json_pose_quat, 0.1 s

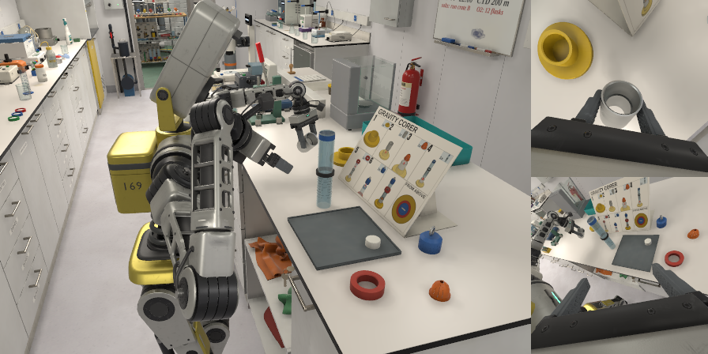R 254 -208 366, 50 62 -61, 63 -74 -24, 110. L 476 480 108, 22 -15 -97, -77 -63 -8, 57. Base. Camera 187 -1042 726, 7 89 -45, 100 -9 -2
{"right": {"position": [0.254, -0.208, 0.366], "rotation": [0.249, -0.859, -0.259, -0.364], "gripper": 0.110}, "left": {"position": [0.476, 0.480, 0.108], "rotation": [0.019, 0.894, -0.429, 0.130], "gripper": 0.057}, "base": [0.000, 0.000, 0.000]}

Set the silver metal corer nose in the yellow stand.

{"right": {"position": [0.254, -0.208, 0.365]}, "left": {"position": [0.490, 0.483, 0.110], "rotation": [0.025, 0.914, -0.363, 0.179], "gripper": 0.047}}
